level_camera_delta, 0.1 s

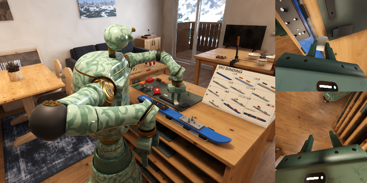R 15 524 478, 0 100 0, 29 0 96, 54. L 235 566 989, -1 100 1, 100 0 9, 27. Base. Camera 653, -2 44 90, 100 4 0

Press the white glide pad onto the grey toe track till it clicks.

R500500500500500500500 L500500447499539500473 B500500500
